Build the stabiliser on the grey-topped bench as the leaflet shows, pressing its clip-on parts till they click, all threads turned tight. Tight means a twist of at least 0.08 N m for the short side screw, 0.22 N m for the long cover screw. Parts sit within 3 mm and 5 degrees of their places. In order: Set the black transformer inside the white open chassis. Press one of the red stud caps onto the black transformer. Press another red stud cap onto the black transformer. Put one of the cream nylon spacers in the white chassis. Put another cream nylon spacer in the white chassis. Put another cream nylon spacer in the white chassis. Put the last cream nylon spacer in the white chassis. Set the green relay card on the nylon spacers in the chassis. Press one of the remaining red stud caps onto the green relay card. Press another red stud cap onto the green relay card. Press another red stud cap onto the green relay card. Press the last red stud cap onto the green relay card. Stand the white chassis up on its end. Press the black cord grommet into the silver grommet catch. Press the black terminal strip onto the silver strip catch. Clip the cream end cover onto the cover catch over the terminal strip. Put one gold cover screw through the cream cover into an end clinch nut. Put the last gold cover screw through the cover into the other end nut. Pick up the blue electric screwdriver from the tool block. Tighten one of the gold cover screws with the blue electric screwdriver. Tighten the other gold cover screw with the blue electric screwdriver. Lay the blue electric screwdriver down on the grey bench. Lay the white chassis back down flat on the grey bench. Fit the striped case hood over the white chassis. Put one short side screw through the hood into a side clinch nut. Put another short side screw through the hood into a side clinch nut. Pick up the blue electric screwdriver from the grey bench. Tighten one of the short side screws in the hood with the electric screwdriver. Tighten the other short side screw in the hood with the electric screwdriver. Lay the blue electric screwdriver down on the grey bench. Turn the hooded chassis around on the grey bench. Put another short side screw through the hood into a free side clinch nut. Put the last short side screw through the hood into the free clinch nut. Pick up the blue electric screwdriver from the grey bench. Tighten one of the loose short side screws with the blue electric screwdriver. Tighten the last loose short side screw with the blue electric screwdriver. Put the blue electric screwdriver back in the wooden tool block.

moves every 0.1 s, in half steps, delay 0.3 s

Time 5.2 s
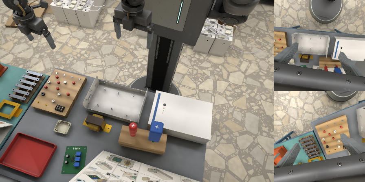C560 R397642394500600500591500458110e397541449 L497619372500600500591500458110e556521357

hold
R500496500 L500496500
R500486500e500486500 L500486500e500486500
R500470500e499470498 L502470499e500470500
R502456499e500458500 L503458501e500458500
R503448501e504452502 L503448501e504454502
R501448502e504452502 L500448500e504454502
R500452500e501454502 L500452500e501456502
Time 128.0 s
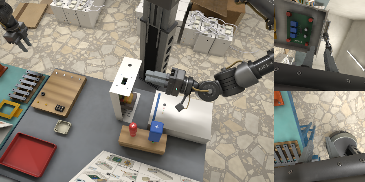C560 R354677420500600500519500598034e362575471 L508633344405501530499400499026e619585339

hold
B500500504
B500500515
B500500532
R502498496 L504500499 B500500548
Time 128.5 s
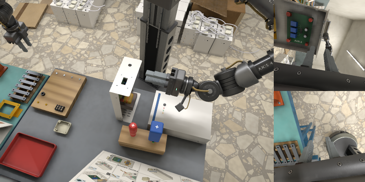C560 R354677420500600500519500598034e362575471 L508633344405501530499400499026e619585339

B501500560
R504498495 B501500567
B501500571
L501500502 B500500569
B500500563
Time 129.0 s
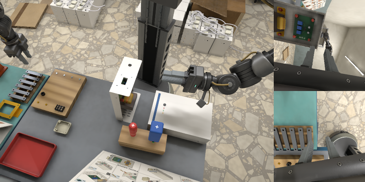C560 R362677395500600500503500600034e362575451 L527633344401501515499400499026e635585353

B500500554
L498498501 B501500540
R498500501 B501500525
R497502502 L494500499
R495502503 L494500499
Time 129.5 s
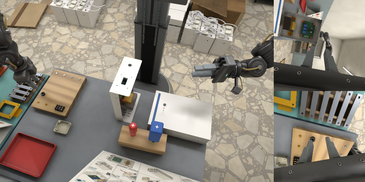C560 R382677361500600500480500598034e370575413 L554633349400500492500400499026e658585384

hold
hold
hold
hold
hold
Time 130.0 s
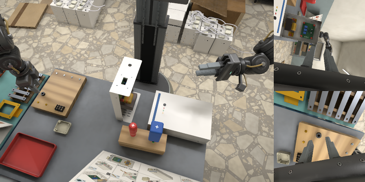C560 R385677357500600500477500597034e372575407 L556633350401501489500400499026e661585390

hold
R500516500
R502532499
R502538499
R502532499
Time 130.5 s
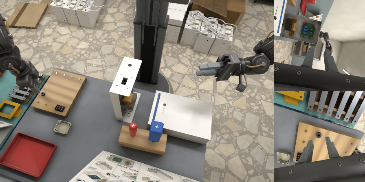C560 R385678357500600500477500597034e372575407 L557633350401501489500400499026e661585390

R500518500
hold
hold
hold
hold
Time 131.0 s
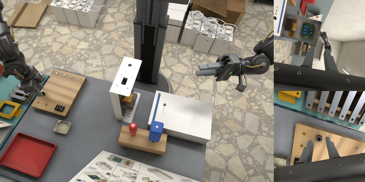C560 R385685357500600500477499597034e373580405 L557633350401501489500400499026e661585390

R501512497499498498500
R501524497
R500526500
R500522500500500500466
R500512500
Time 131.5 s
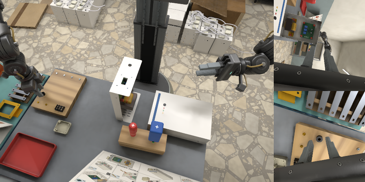C560 R385686357500600500477500597034e373581405 L557633350401501489500400499026e661585390

R500506500
hold
hold
hold
hold
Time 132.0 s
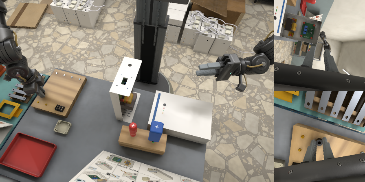C560 R385690357500600500477500597017e374584405 L557633350401501489500400499026e661585390

hold
R500472500
R506444501
R532428500
R560428500
R581434498e509460482
R594442497
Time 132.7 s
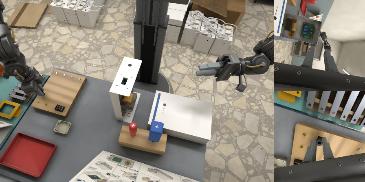C560 R385685357500600500477500597017e373580406 L557633350401501489500400499026e661585390

R597446497
R597446497
R595448498
R594448499e540468456
R597446500e547446451
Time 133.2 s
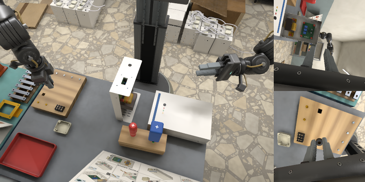C560 R406668357500600500477500597017e375571401 L557633350401500489500400499026e661585390

R595446498e556442450
R597446497e560440452
R595446498e566442455
R594446499
R597448500
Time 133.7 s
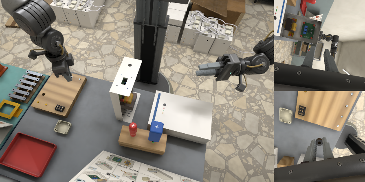C560 R432654357500600500477500597017e387560390 L557633350401501489500400499026e661585390

R595448498e574444467
R595446498e582436471
R595446498e578448476
R595446498e578462479
R595446498e578464483
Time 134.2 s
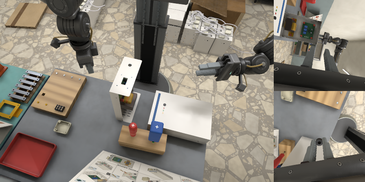C560 R457640357500600500477500597017e406547379 L557633350401501489500400499026e661585390

R593450498e580466487
R591460499
R584478499
R552510499
R516534499499500498500
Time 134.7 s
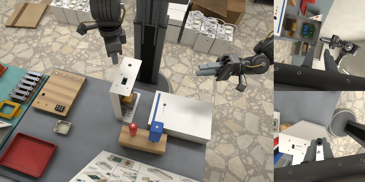C560 R482626356500600500477500597017e427535374 L557633350401501489500400499026e661585390

R497530499
hold
hold
hold
hold
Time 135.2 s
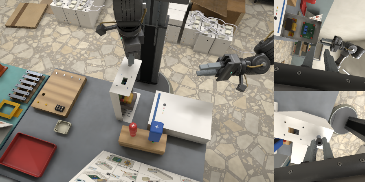C560 R494628356501600500477500597017e437537372 L557633350401500489500400499026e661585390

hold
R499510498
R498518497
R499520498
R502518499
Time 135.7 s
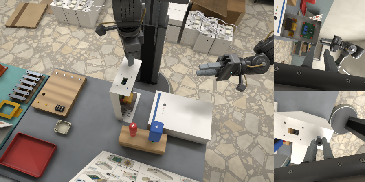C560 R494628356501600500477500597017e437537372 L557633350401500489500400499026e661585390

R502516499499500503500
R500516500
R500520500500500500500
R500526500
R500526500
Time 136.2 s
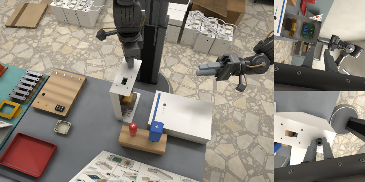C560 R493632356500600500477500597017e438540370 L557633350401501489500400499026e661585390

hold
hold
R500510500
R500498500
R500496500
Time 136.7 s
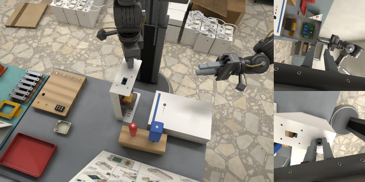C560 R493632356500600499477501597017e439541370 L557633350401501489500400499026e661585390

hold
hold
hold
hold
R500496500500498500513
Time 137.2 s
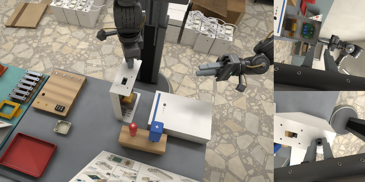C560 R493632356500600500477500597017e438541370 L557633350401501489500400499026e661585390

R500498500498500501500
R500500500
R500500500
hold
hold
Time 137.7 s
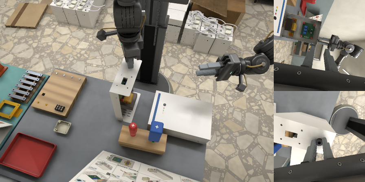C560 R493632356500600499478500597021e438541370 L557633350401501489500400499026e661585390

hold
hold
hold
hold
hold
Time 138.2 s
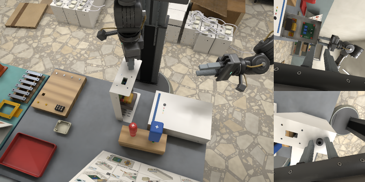C560 R493632356499600499477501597030e439541370 L557633350401501489500400499026e661585390

hold
R498470501
R493444500500504500520e492452517
R462454494500526500500e474446525
R428486486500552500500e447474521
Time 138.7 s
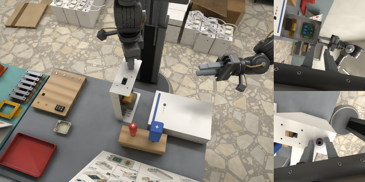C560 R493632356499600499477501597030e439541370 L557633350401500489500400499026e661585390

R404512480502568499500e422506517
R393524478502574499500
R392530479500574500500
R396530479498574501500
R399530479500574500500
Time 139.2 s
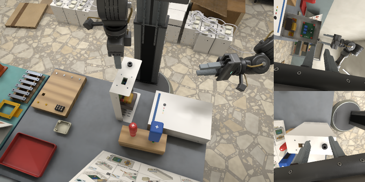C560 R481625353499600499509501600050e428533375 L557633350401500489500400499026e661585390

R399528479500574500500
R397530480500574500500e434528528
R396532479498572501500e441526528
R396536479498572501500e447530526
R400544481500572500500
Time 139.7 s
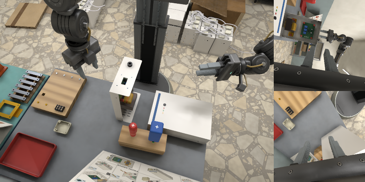C560 R454633347500600500570500571050e407543380 L557633350401500489500400499026e661585390

R410554481500566500500
R418562483498558501500
R435562486498546501500
R452558489498534501500
R464552493500526500500
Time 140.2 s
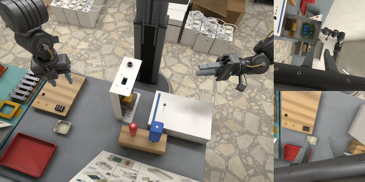C560 R427644341500600500599500514050e393552386 L557633350401501489500400499026e661585390

R472552495500522500500
R477552494498516501500
R481554496498512501500
R483556497500512500500
R489558498500510500500
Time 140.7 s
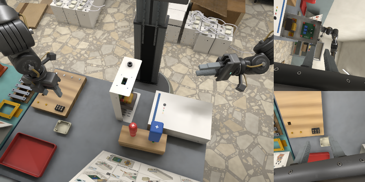C560 R414659338500600500598500482050e390564387 L557633350401501489500400499026e661585390

R492558498500506500500
R494556499
R497552499498502501500
R497546499
R498528501
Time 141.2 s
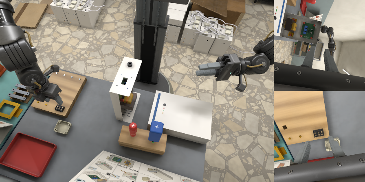C560 R411675337500600501596500473050e391575386 L557633350401501489500400499026e661585390

R500510500
hold
hold
R500512500
R501524502501502497500
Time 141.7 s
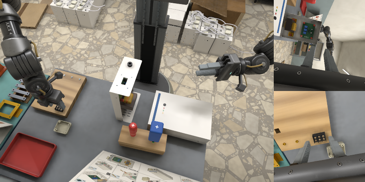C560 R410684337499600500596501472050e393581386 L557633350401501489500400499026e661585390

R501528502
R500522500
R500514500
hold
hold
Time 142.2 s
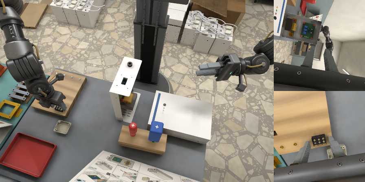C560 R410688337500600500596500471050e393584385 L557633350401501489500400499026e661585390

R498500501500500500460
R498500501500500500460
R500502500500500500460
R500502500500500500460
R500500500500500500490
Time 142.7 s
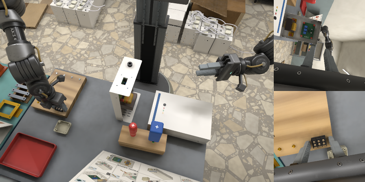C560 R410690337500600500596500471050e394586385 L557633350401501489500400499026e661585390

R500500500500500500490
R500500500500500500490
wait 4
R500472500e494476499
R500442500e487454502
R500414500
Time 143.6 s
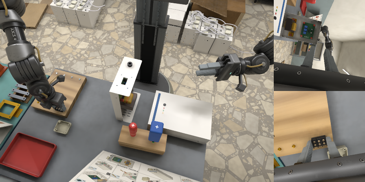C560 R410690337500600500596500471037e394586385 L557633350401501489500400499026e661585390

R501402502
R503392501500496500500
R512392499500492500500
R532398500502482499500e504428499
R550408500503472501500
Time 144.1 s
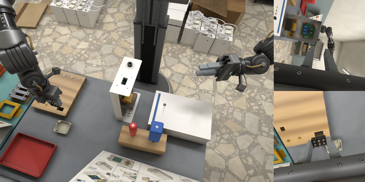C560 R410674337500600500596500471037e390574387 L557633350401500489500400499026e661585390

R572424500501460502500
R588436498500450500500e543446474
R595450498502446499500e553440471
R597456500502444499500e559448470
R599460500500444500500e560460471
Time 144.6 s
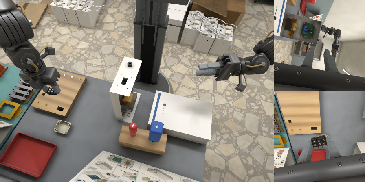C560 R420648337500600500600500491037e391557386 L557633350401500489500400499026e661586390

R600456498500444500500
R598458499502444499500
R599458500502444499500
R599458500499444498500
R598458499499442498500e576460485
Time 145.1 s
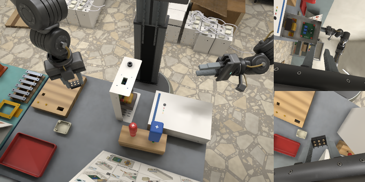C560 R446636337500600500591500541037e407545379 L557633350401501489500400499026e661585390

R600456498500442500500
R598458499500444500500
R594472499500448500500
R580490501499454498500
R548518499499472498500
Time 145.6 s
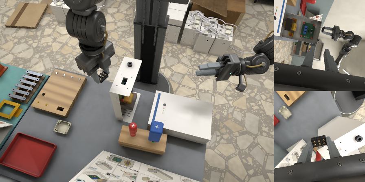C560 R472625338500600500558500582037e427535374 L557633350401501489500400499026e661585390

R516536499
R497530499
hold
R498500501
hold
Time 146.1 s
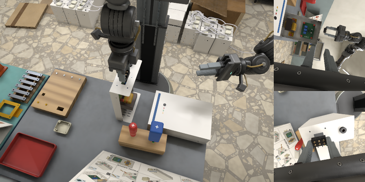C560 R489625338500600500529500596037e441535372 L557633350401500489500400499026e661585390

hold
hold
R498510501501498502500
R498520501
R500524500
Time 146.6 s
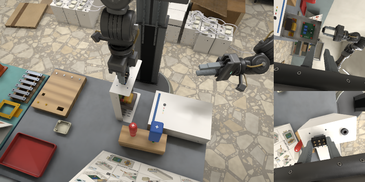C560 R489626338500600500529500596037e441536371 L557633350401500489500400499026e661585390

R500520500
R500518500
R501516502e506504498
R501518502
R501524502
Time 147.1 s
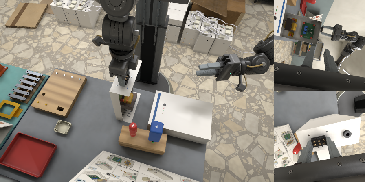C560 R489631338500600500528500596037e442539370 L557633350401501489500400499026e661585390

hold
hold
hold
hold
R501510502
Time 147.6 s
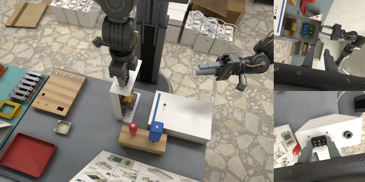C560 R489632338500600500528500596037e442539370 L557633350401500489500400499026e661585390

R501498502
R501496502
hold
hold
hold
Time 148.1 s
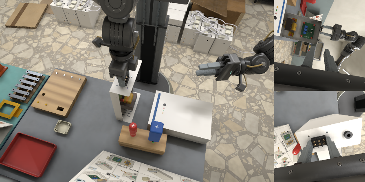C560 R489632338500600500528500596037e442539371 L557633350401501489500400499026e661585390

hold
R501498502501500502511
R500500500
hold
hold
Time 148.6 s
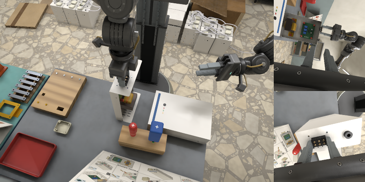C560 R489632338500600500528500596037e442539371 L557633350401501489500400499026e661585390

hold
hold
hold
hold
hold
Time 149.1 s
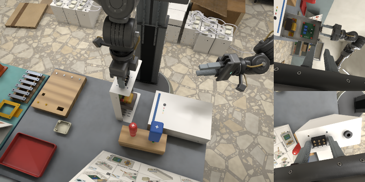C560 R489632338499600501528500596048e442539370 L557633350401500489500400499026e661585390

hold
hold
hold
hold
R500472500
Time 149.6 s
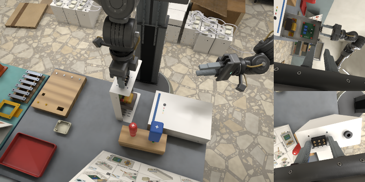C560 R489632338499600501528500596048e443539370 L557633350401500489500400499026e661585390

R494446499499502498531
R466448492496520498500
R434472484493540497500
R408498475492556496500
R396520471491562494500e411520514
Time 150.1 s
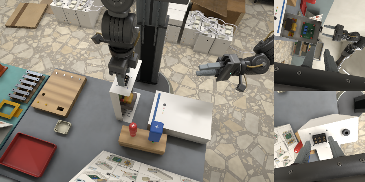C560 R489626337499600500529500596048e442535372 L557633350401500489500400499026e661585390

R392528472491564494500e413524518
R394526472489564495500
R394526472489566495500
R394528472489564495500
R394538472489562495500
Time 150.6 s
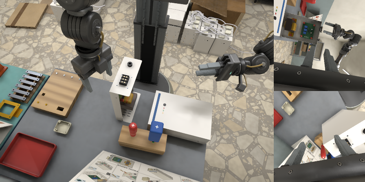C560 R466626331502600493570504571079e421537375 L556633350401501489499400499026e661585390

R400546473489560495500
R409554477491554497500e457542515
R421558479492548498500e470542509
R438556484492538498500e477540506
R453554488494528499500
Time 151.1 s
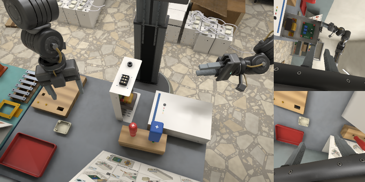C560 R439635323500599483598504521079e403548381 L557633350401501489500400499026e661585390

R463552491496522498500
R471552493496518498500
R475554495497514499500
R481554496497512499500
R485554496497510499500
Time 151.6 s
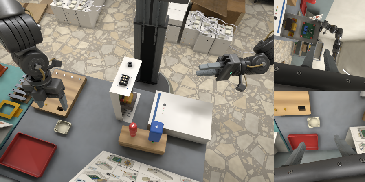C560 R423650319496598479599502488079e397558382 L557633350401501489500400499026e661585390

R488556496497508499500
R489558498
R493558500500504500500e512532492
R497560499
R500558500
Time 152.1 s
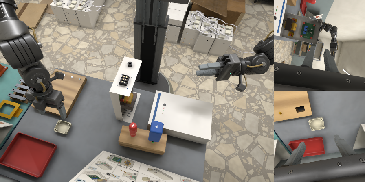C560 R418664318494597477597500477079e396569382 L557633350401501489500400499026e661585390

R498558501
R498558501
R498554501
R500546500
R500528500
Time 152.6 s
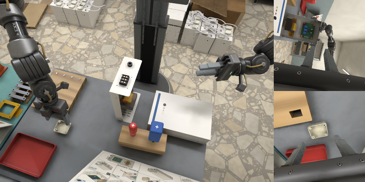C560 R417680317494597477597501475079e400579380 L557633350401500489500400499026e661585390

hold
hold
hold
R497514499
R496530498497500499500
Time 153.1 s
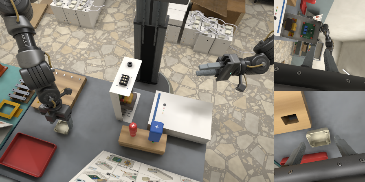C560 R417690317494597477597501475079e402587380 L557633350401501489500400499026e661585390

R498534497
R498526494
R499514496
hold
R501500502
